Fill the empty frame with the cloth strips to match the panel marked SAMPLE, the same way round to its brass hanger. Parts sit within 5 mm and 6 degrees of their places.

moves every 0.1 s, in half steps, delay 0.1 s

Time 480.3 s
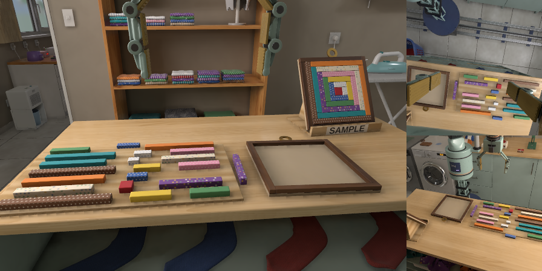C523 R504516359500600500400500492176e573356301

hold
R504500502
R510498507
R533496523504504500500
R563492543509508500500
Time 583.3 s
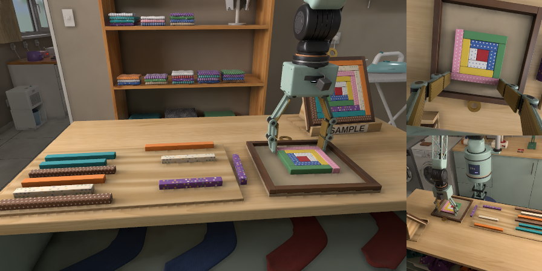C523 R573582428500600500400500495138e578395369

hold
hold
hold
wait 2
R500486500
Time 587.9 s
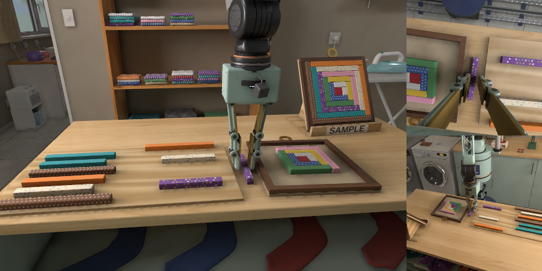C523 R529579403500600500400500495024e546387356

R492492498
R489494499
R487496498
R487498498
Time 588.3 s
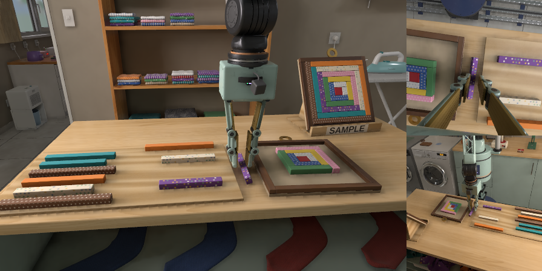C523 R527577403500600500400500495024e545386355

R487498498
R491494500
R497488501
R506482501
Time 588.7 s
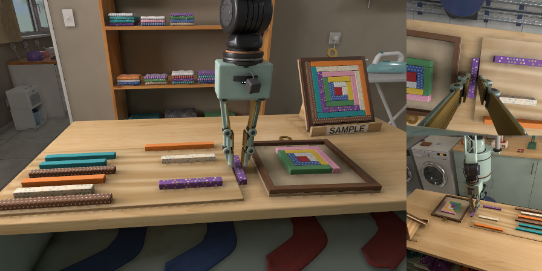C523 R525576403500600500400500495024e544385354

R513478500
R512480499
R509486500
hold
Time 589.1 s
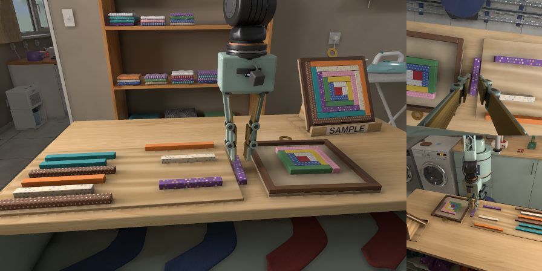C523 R527572403500600500400500495024e546382352

hold
hold
hold
R500494500
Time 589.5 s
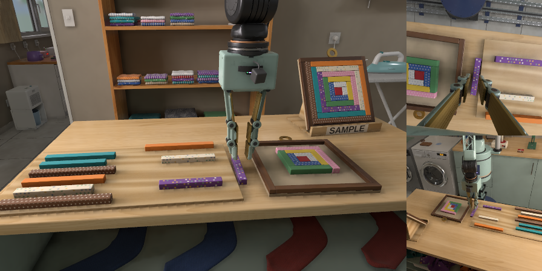C523 R528572403500600500400500495024e546382352

R500490500
R500486500500496500500
R499486502500490500540
R500488500500474500540
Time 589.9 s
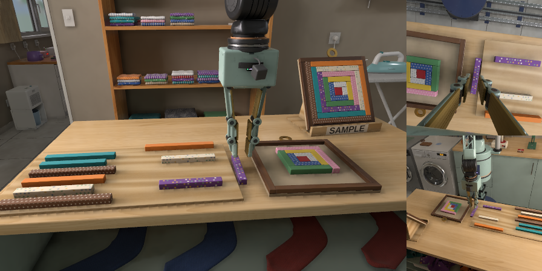C523 R528569403500600500400500492024e547381351

R502490501500456500540
R502494501500444500540
R502496501500440500540
R503498499500438500540
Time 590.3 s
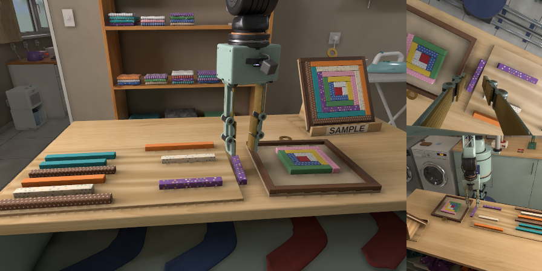C523 R528567403500600500411500455064e548379350

R503500499500438500540
R503500499500438500540
R502500501500440500540
R502504501500440500532
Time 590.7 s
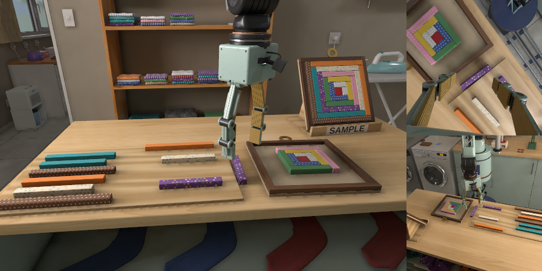C523 R528567403499600500441500419122e548379350

R502508501501438498500
R502516501501438498500
R503522499500442500500
R502528501500450500500
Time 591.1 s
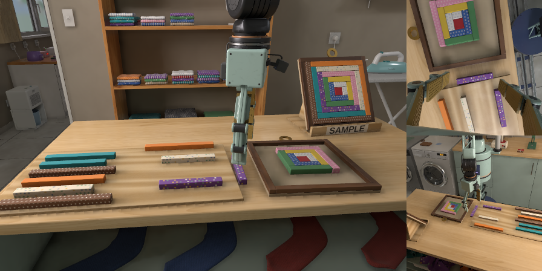C523 R529571403500600500483500401139e547381352

R502528501500460500500
R500524500500476500500
R501516498500490500500
R501508498
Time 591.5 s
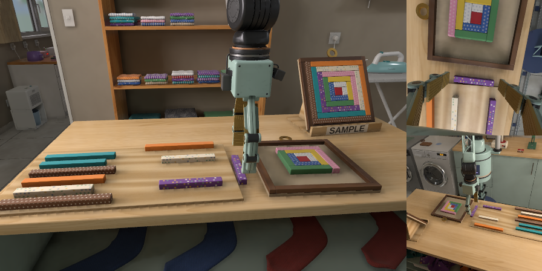C523 R529576403500600500504500400139e547385355

hold
hold
hold
R499510502
R499520502
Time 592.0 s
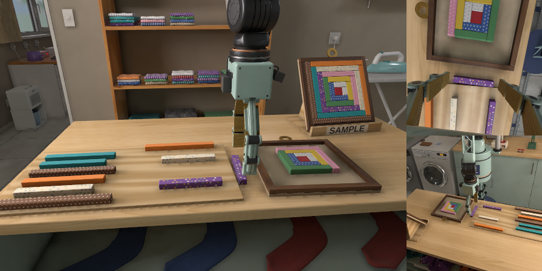C523 R529576403500600500504500400139e546386355

R500528500
R500528500
R500522500
R500516500
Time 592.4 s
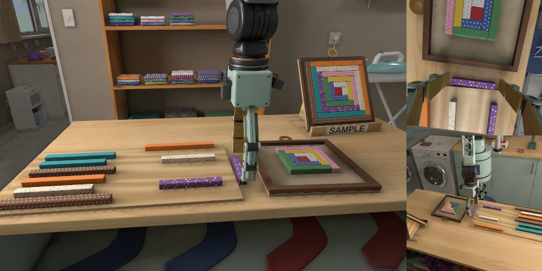C523 R529582403500600500504500400139e545390359

R501510498
R500506500502500501481
hold
hold
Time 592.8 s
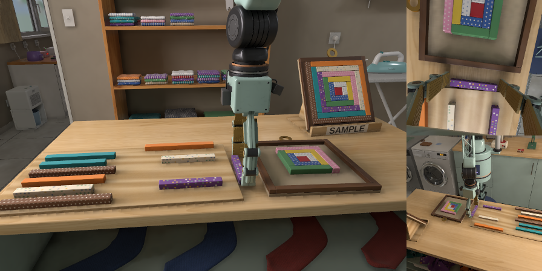C523 R529584403500600500504500400136e545391359

hold
hold
hold
R500498500
R500484500
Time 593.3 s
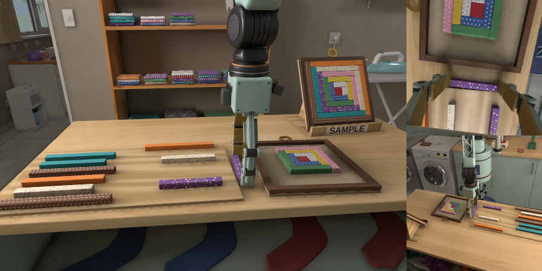C523 R529584403500600500504500400128e545391359

R500468500
R502454501498504499500
R504448502498510499500
R507454504498528499500
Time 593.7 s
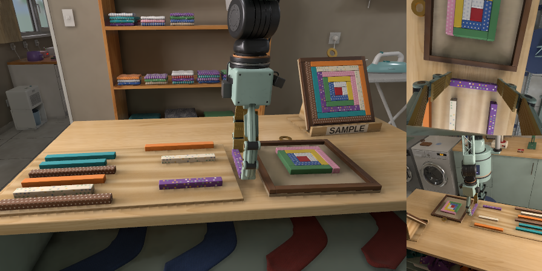C523 R529576404500600500502500400128e547384354

R512464504500548500500
R515480505500558500500
R515488505500562500500
R514496507500564500500
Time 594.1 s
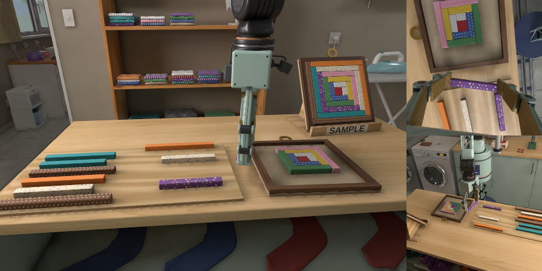C523 R532569404500600501466500406128e550380352

R515498505498564499500
R515500505500564500500
R515500505500562500500
R518500504500564500500
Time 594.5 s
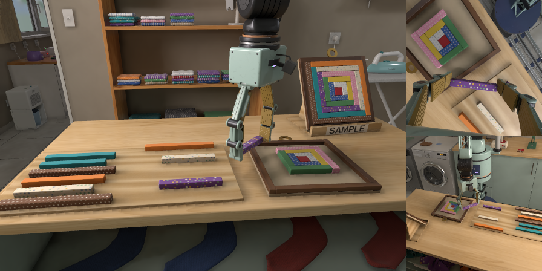C523 R535569406500600500425500433128e552380353

R517500506500564500500
R515500505500564500500
R515500505501564498500
R517500506501564498500
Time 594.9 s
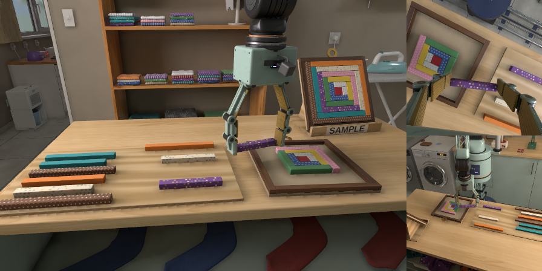C523 R539569407500600500403500477128e555381353

R517500506500564500500
R515500505500564500500
R515500505500564500500
R516500504500564500500
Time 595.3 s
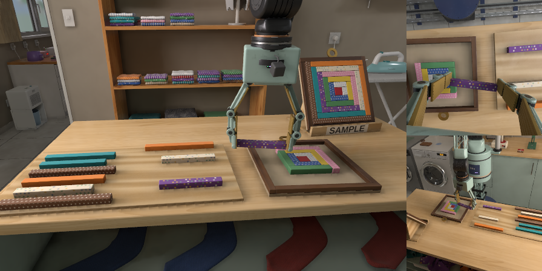C523 R542569408500600500403500525128e557381354

R518500504500564500500
R515500505500564500500
R515500505500564500500
R515502505500564500500
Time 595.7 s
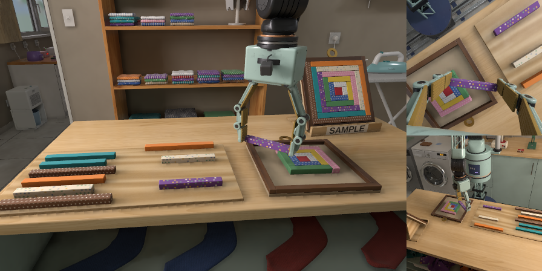C523 R546569409500600500427500568128e560381355

R517504506500564500500
R517510506501564498500
R515516505501562498500
R512518504500554500500
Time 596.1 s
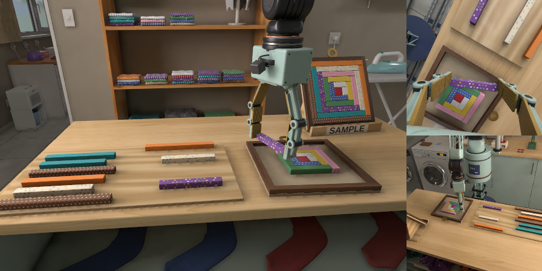C523 R549571410500600500468500595128e562382357

R510518503500542500500
R507516504500526500500
R504510502500512500500
R502504501
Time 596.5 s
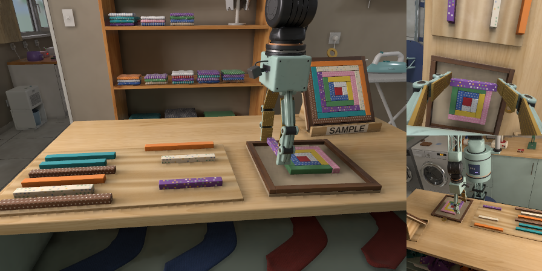C523 R551574411500600500494500600128e562385359

hold
hold
R501506498
R503514499500502500500
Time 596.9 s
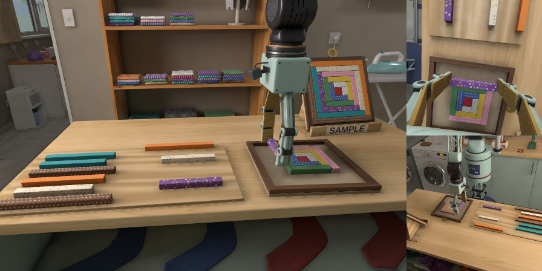C523 R551575411500600500495500600128e562385359

R504522500
R504524500
R503520499
R502516501
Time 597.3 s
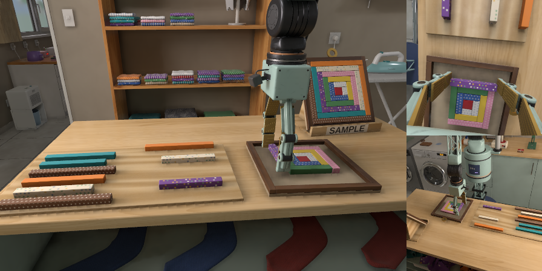C523 R552580411500600499496501600128e562388362

R502508501
R502506501500500500510
R501502498500500500507
hold
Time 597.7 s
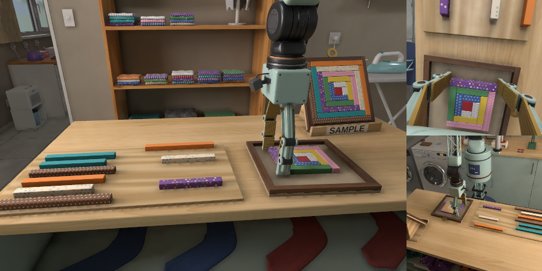C523 R552581411500600500496500600137e562389363

hold
hold
hold
R500488500
R500476500
